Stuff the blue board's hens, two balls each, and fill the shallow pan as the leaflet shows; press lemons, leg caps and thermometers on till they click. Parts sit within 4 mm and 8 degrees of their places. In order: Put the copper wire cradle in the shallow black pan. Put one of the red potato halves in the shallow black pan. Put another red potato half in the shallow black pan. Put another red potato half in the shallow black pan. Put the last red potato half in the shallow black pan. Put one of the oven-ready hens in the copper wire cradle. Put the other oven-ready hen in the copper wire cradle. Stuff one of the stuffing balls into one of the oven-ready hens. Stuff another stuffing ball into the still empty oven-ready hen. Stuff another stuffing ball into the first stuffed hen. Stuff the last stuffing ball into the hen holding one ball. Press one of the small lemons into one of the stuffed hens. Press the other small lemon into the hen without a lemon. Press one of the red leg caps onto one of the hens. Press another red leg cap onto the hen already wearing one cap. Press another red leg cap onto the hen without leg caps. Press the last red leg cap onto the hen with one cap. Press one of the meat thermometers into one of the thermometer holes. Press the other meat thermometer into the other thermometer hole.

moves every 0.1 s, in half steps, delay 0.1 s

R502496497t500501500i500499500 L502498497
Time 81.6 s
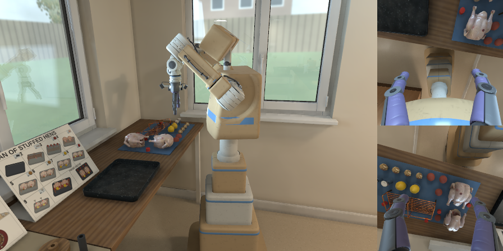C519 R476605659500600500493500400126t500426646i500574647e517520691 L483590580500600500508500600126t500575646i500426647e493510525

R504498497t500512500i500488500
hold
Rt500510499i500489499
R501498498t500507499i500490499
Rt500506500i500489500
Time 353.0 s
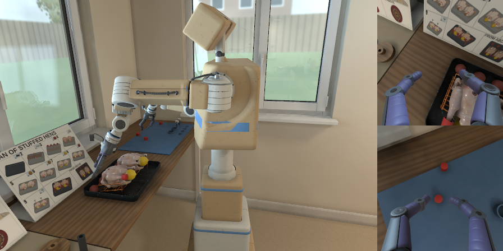C519 R423646662464587534570501572039t500472646i500528647e506597615 L399630489446583487476500597076t500547645i500454646e451542455

R499564497
R501552498
R502542497
R502526497
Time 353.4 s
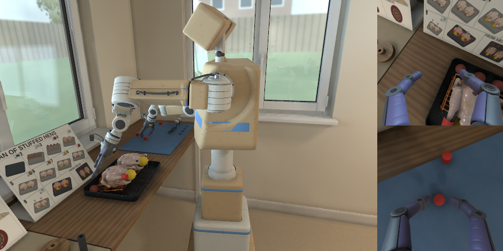C519 R422660662464587534569501572039t500472646i500528647e504596614 L399630489446583487476500597076t500547645i500454646e451542455

R502510497
hold
hold
Rt500506500i500494500
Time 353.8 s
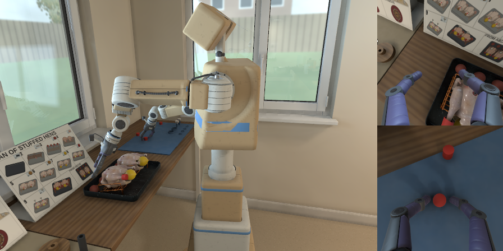C519 R422663662463586534569501572039t500472646i500528647e504596614 L399630489446583487476500597076t500547645i500454646e451542455

Rt500502500i500498500
Rt500508498i500488497
Rt500515495i500478493
Rt500518493i500474490
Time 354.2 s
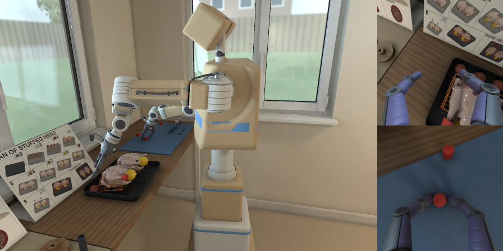C519 R422663662463587534569501572022t500480645i500518644e504596614 L399630489446583487476500597076t500547645i500454646e451542455

Rt500512496i500484494 L502496497
Rt500507498i500492498
Rt500504499i500495499
hold
Rt500505499i500493498
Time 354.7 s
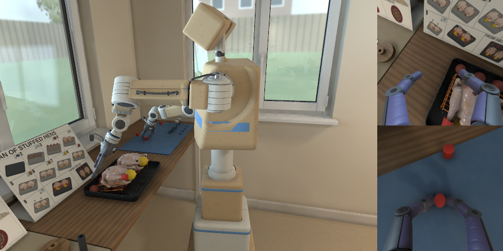C519 R422663662463587534569501572018t500482644i500516645e504596614 L399630488446583487476500597076t500547645i500454646e451542455

hold
hold
R503494495
hold
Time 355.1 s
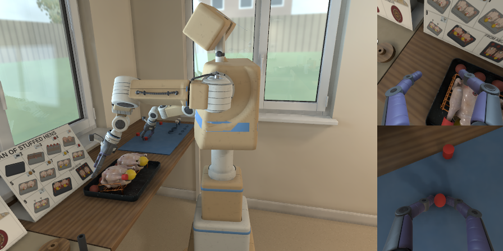C519 R422663662463587534569501572018t500482645i500517645e504596614 L399630488446583487476500597076t500547645i500454646e451542455

hold
hold
R502474497 L505498516500510500500
R502448497 L505498537500522500500
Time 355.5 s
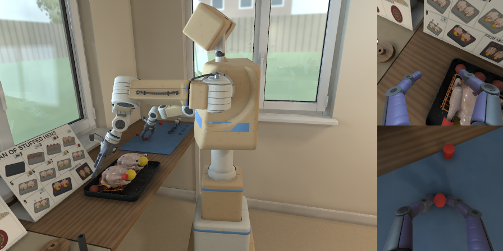C519 R422661662463587534569501572018t500482645i500517645e505596614 L399630490446583489479500598076t500547645i500454646e451542455

R506430490503496499500t500507498i500490497e514504508 L507496557500532500500
R508424473506488501500t500508497i500488496e523512504 L507496573502540501500
R514434437514474503500t500510497i500485495 L507496582502546501500
R520454403522460505500t500512496i500483494 L506496575502544501500
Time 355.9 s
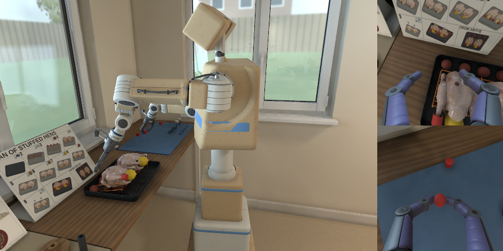C519 R423647655459584535561497579017t500482645i500516645e512601613 L400630506445583504508500600076t500547645i500454646e452541459

R524466387527452506500t500513495i500481492 L505496558502534501500
R524470383527450506500t500515494i500479491 L504496539502522501500
R522472382526448507500i500480491e566508516 L504498518502512501500
R522474382526448507500t500516494i500479491e557490537 L503498504
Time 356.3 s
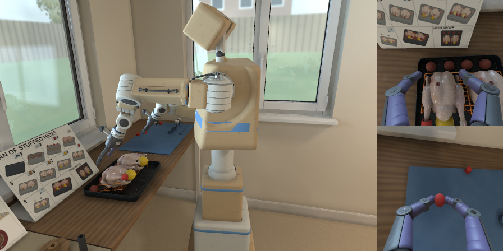C519 R428639631442574533530481594014t500484645i500514645e529607613 L401630516446583514526500597076t500547645i500454646e453542462

R524478383526448507500
R523480377526446507500
R523484377527448506500
R524486378527448508500t500513494i500480491
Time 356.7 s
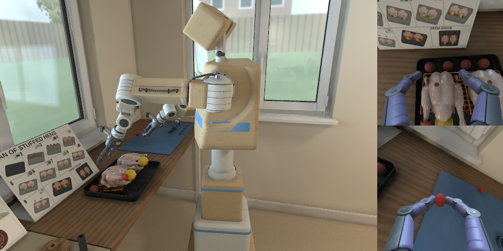C519 R432635605428565522494463593013t500485645i500515645e534599624 L400630516446583515526500597076t500547645i500454646e453542462

R527492382527448508500
R530492381528448507500t500512495i500481492
R527492382527450508500t500510496i500485494e479520472
R525494381527448508500t500505498i500491497
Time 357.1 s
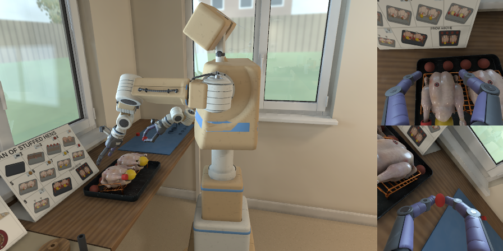C519 R437633579419558504464444575014t500484645i500515645e529600623 L400630516446583515526500597076t500547645i500454646e453542462

R523498380528448507500t500504499i500493498
R523500380528448507500t500506498i500491497
R524502383527448508500t500509497i500488496e479516468
R525502381527448508500t500508497i500491496e471512470
